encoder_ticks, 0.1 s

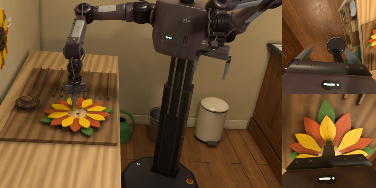R joints 70 71 -94 93 -67 -8 62, 424 -407 66, 0 0 -100, -74 67 -1, 0. L joints -27 144 43 105 -77 44 144, 452 238 421, 0 0 -100, 0 -100 0, 110. Torso joints 861. Base. Camera 1788 414 980, -84 -29 -46, -37 92 10
2846,2857,976,3102,1285,1962,2755,0,1740,3685,2535,3246,1178,2553,3681,110,861,0,0,2048

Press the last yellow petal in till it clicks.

2839,2852,972,3097,1294,1962,2754,0,1738,3691,2535,3238,1176,2557,3678,110,859,0,0,2048
